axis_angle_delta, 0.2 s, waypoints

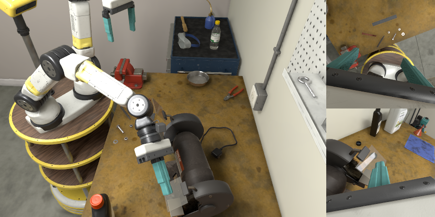R 903 -164 275, 74 -41 -53, -18 -88 43, 0. L 398 173 483, 0 0 -100, 0 -100 0, 110. Camera 1117 -438 930, -46 56 -68, 77 63 -1

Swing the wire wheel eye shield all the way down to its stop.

right position: 0.1 0.0 -0.3; rotation: 0.52 0.68 -0.52 0.9
left position: 0.0 -0.1 0.0
